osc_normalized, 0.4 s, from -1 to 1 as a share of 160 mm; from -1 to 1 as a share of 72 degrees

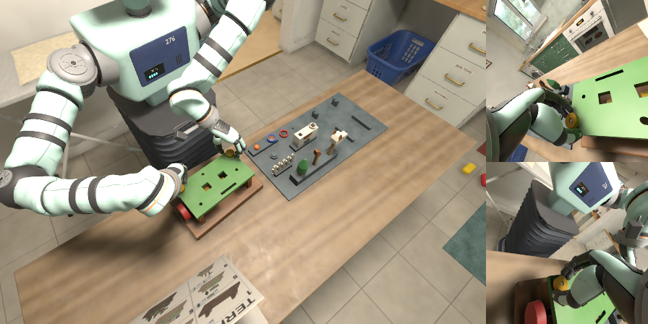R 432 -206 121, 0 0 -100, -62 78 0, 28, tips 13 19 104, 20 59 105, 6 60 105. L 439 -39 121, 0 0 -100, -82 -57 0, 29, tips 12 -18 104, 20 -60 105, 6 -61 106. Base. Camera 767 -285 699, -40 37 -84, 69 73 -1

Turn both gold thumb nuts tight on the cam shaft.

[0.001, 0.001, -0.004, 0.001, 0.000, 0.008, 0.46, -0.004, 0.000, 0.000, 0.000, -0.035, 0.000, 0.000, -0.029, 0.001, 0.002, 0.001, -0.002, 0.000, 0.000, 0.008, 0.87, 0.008, -0.051, -0.006, 0.000, 0.033, 0.000, 0.000, 0.034, 0.000, 0.000, 0.000, 0.000]
